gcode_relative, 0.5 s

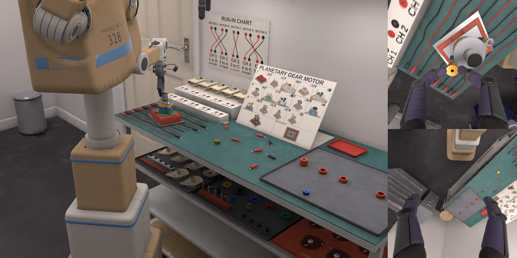R 385 -140 639, 0 0 -100, 0 100 0, 126, tips 0 -74 146, 0 74 147. L 80 641 128, 0 1 -100, 2 -100 -1, 19, tips 0 18 145, 0 -18 145. Base. Camera 520 -1330 809, -13 91 -40, 99 14 -1

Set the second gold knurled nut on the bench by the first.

T2 G91 G1 X0.2 Y-0.2 Z11.8 A0.0 B0.0 C0.0 S4.3
T2 M100 (thumb) 0.0 1.1 1.0
T2 M100 (index) 0.0 -0.9 1.0
